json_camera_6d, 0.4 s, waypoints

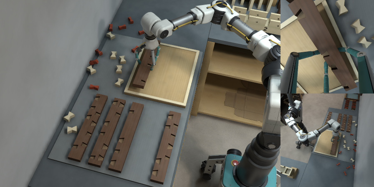R 49 -154 1916, 0 61 79, -28 -76 59, 59, tips 0 -32 198, 43 24 200, -25 9 197. Base. Camera 2259, 2 -63 -78
{"arm": {"position": [0.049, -0.154, 1.916], "rotation": [-0.961, 0.215, -0.171, -0.275, -0.760, 0.589], "gripper": 0.059, "thumb": [0.000, -0.032, 0.198], "index": [0.043, 0.024, 0.200], "middle": [-0.025, 0.009, 0.197]}, "base": [0.000, 0.000, 0.000]}

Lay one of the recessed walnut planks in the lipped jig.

{"arm": {"position": [0.043, -0.145, 1.927], "rotation": [-0.957, 0.246, -0.156, -0.291, -0.779, 0.556], "gripper": 0.044, "thumb": [0.000, -0.025, 0.197], "index": [0.020, 0.009, 0.195], "middle": [-0.014, 0.012, 0.195]}, "base": [0.000, 0.000, 0.000]}
